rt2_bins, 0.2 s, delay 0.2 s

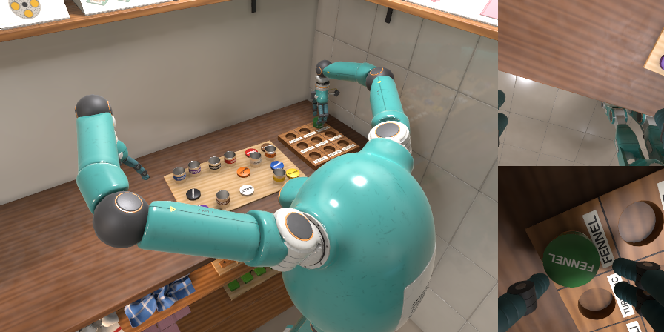R 479 -594 79, 0 0 -100, -82 57 0, 56, tips 0 -37 145, 12 35 146, -12 37 146. L 459 368 313, 0 0 -100, 0 -100 0, 126, tips 0 75 145, 12 -74 147, -12 -74 147. Base. Camera -243 616 938, 53 -55 -64, -73 -69 -1

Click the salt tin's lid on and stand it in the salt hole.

0 125 164 130 128 128 128 120 128 128 129 128 128 128 128 128 128 128 128 128 128 128 128 0 128 128 128 128 128 128 128 128 128 128 128 128
